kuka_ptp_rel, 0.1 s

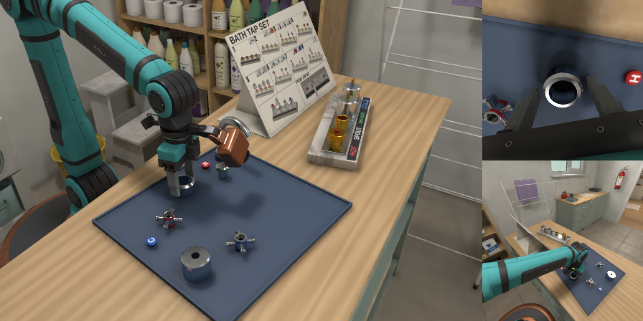R joints 40 -13 120 0 73 -21, 409 -289 37, 0 0 -100, 31 95 0, 68. Base. Camera 567 -1078 652, -2 82 -58, 100 2 -1

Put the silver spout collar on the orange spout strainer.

PTP_REL {A1 -0.06, A2 0.04, A3 -0.02, A4 -0.01, A5 0.03, A6 0.06}
GRIP(28.2)
